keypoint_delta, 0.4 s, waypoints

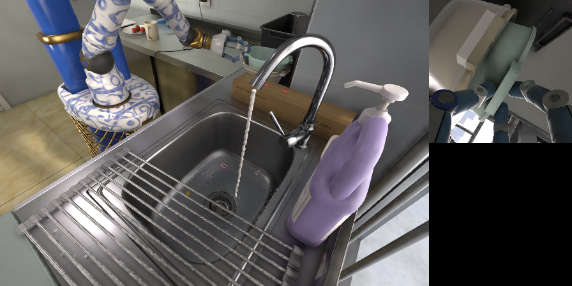R 138 311 866, 98 17 -13, 17 -99 -3, 18, tips 0 -16 147, 15 9 147, -15 9 147. Base. Camera 1234, 1 70 71, 100 -2 0

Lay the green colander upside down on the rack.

R500494500501495500499504500t500498500i500499500m508495499 B500500500
